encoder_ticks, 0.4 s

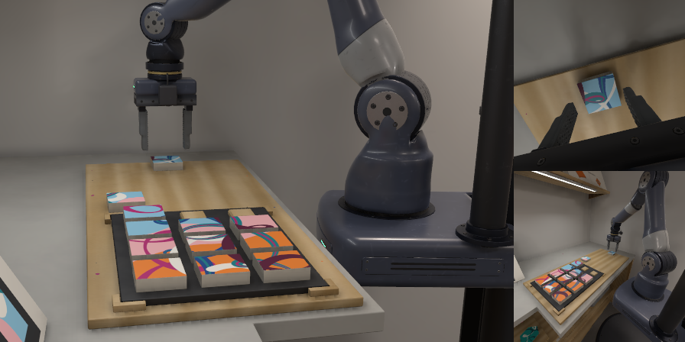R joints 22 30 93 0 57 55, 452 -155 60, 0 1 -100, -97 -23 0, 67. Torso joints 426. Camera 323 1143 338, -3 -97 -25, -100 3 2
2295,2390,3104,2051,2701,2671,67,426

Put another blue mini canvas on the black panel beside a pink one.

2296,2415,3119,2051,2663,2670,67,426
